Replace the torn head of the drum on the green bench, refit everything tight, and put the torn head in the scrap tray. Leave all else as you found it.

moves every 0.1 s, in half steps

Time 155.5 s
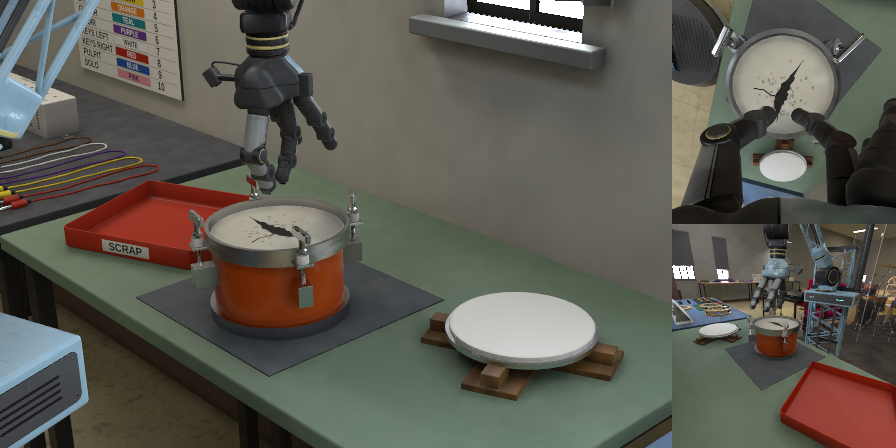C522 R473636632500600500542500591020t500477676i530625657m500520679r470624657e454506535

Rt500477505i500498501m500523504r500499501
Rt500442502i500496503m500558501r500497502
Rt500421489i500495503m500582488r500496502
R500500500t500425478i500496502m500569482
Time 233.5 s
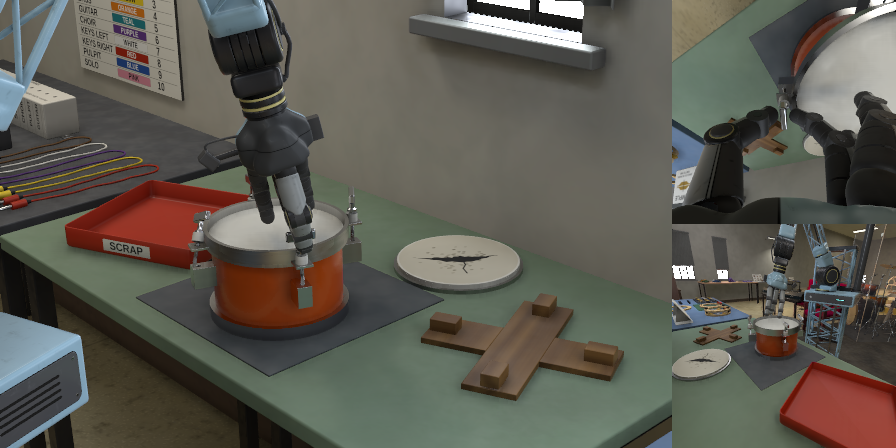C522 R482647603520598504478500598017t500479676i530603673m500519678r470602673e448498521

Ri500520487m500503500r500520488
Ri500514490r500517488
Ri500511492r500513490
Ri500507494
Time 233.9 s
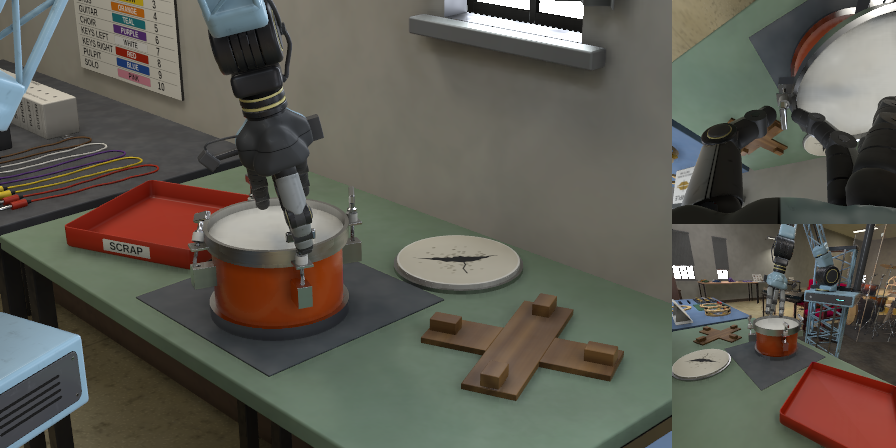C522 R482647603520598504478500598020t500477676i530622659m500520678r470622659e448498521

hold
Ri500503497r500502498
hold
hold
R500486500
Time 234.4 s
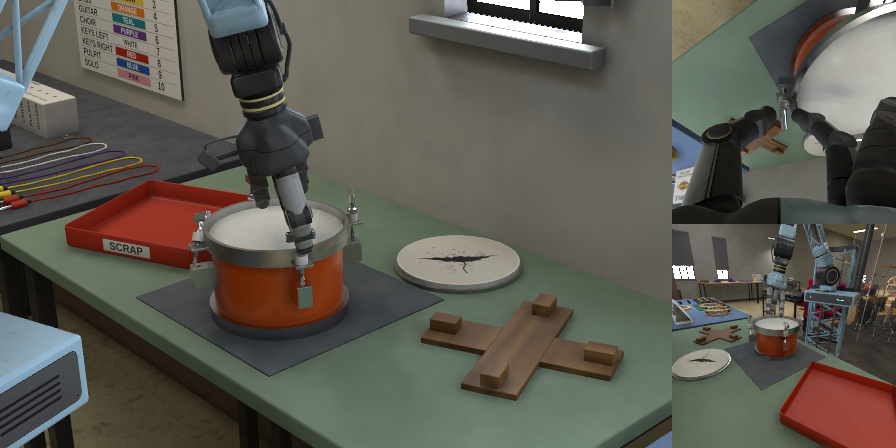C522 R482647603520598504478500598020t500477676i530622659m500520678r470624657e448498521

R500472500498500502500
R502466500498500513500
R504474501496500521500
R508480501493500528500
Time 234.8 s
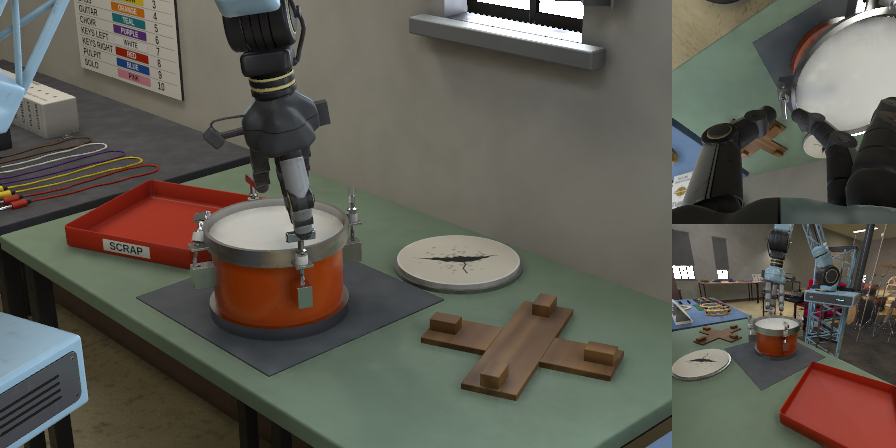C522 R482641603511599502478500597020t500477676i530622659m500520678r470625657e449498517

R506482501493500528500
R502486502495500519500
R502494500
hold
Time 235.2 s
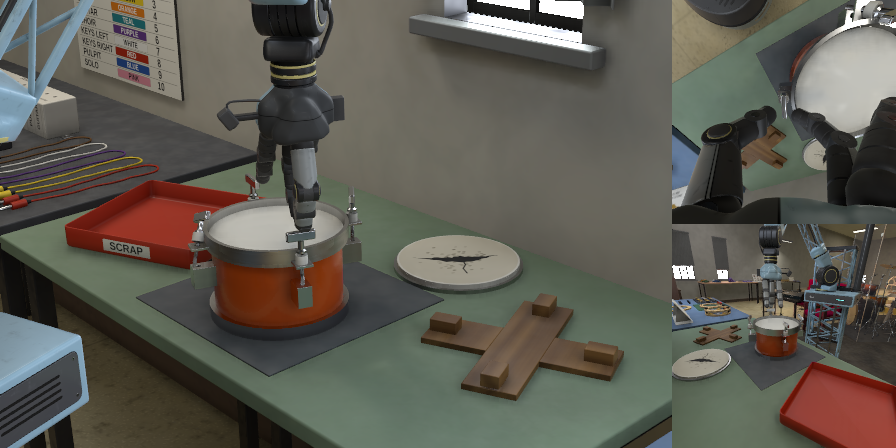C522 R483639603500600500477500597020t500477676i530622659m500520678r470625657e456501514

hold
hold
R491496508500486500500e509506494
R479492516500468500500
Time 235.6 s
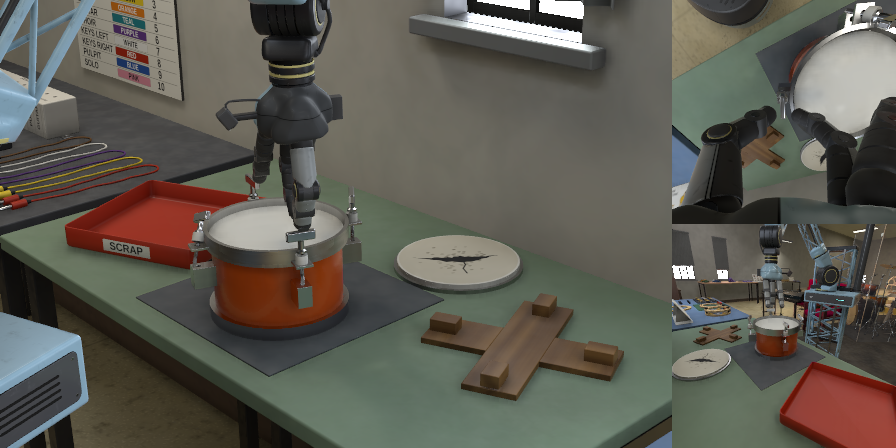C522 R482639604500600500472500596020t500477676i530622659m500520678r470625657e457502514

R461494532500440500500
R447498542500418500500
R434500553500402500500
R433500553500396500500e544534520
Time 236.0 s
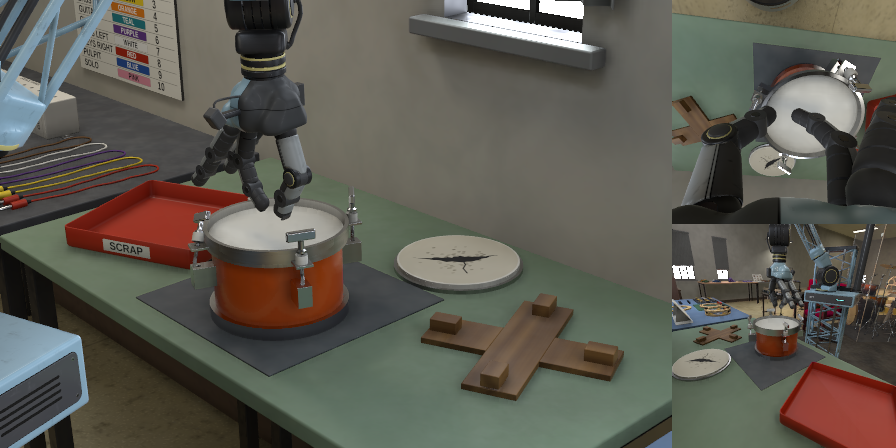C522 R471638613500600500424500565020t500477676i530622659m500520678r470625657e461505515

R433500553500394500500e549542523
R433500553500396502500e550546529
R433500553500396502500e545548536
R433500553500398500500e542548541
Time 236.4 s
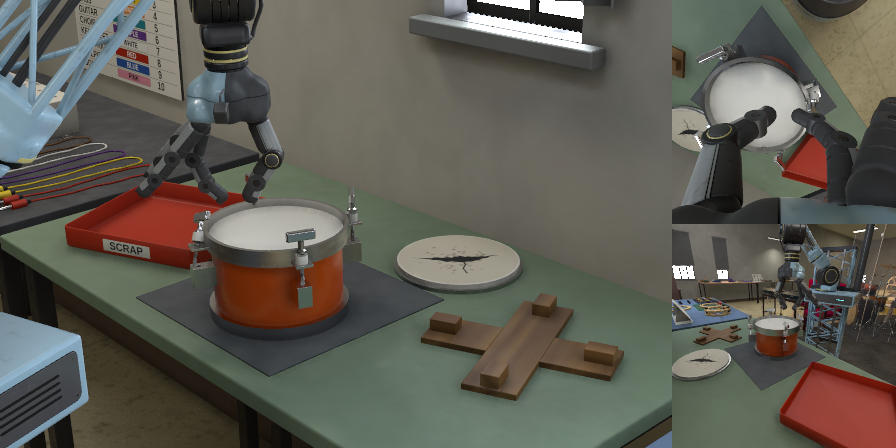C522 R459638622500600500400500506020t500477676i530622659m500520678r470625657e471514521

R442502547500408500500e536546540
R450500540500424500500e529540535
R468500524500450500500
R480500514500472500500
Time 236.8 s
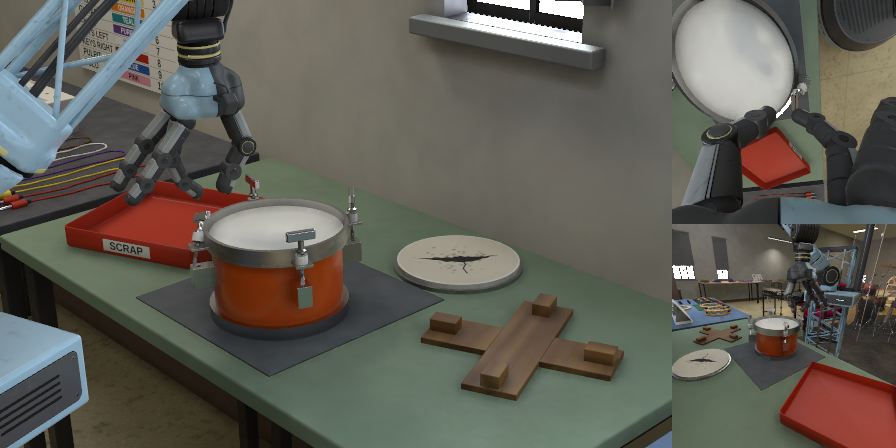C522 R449638631500600500412500452020t500477676i530622659m500520678r470625657e477522528

R491500506500488500500
hold
R500500500
hold
hold
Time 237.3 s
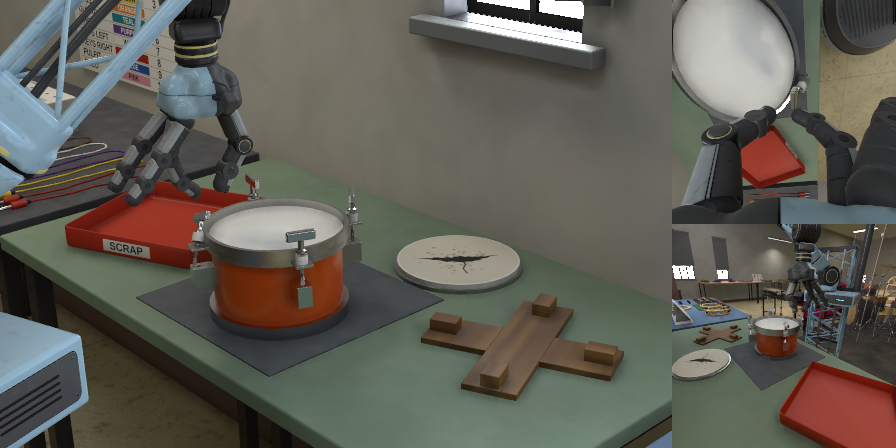C522 R448638631500600500414500449020t500477676i530622659m500520678r470625657e477522529

R502502500489502508500
R502506502478502514500
R505510505471504520500
R503510504471504518500
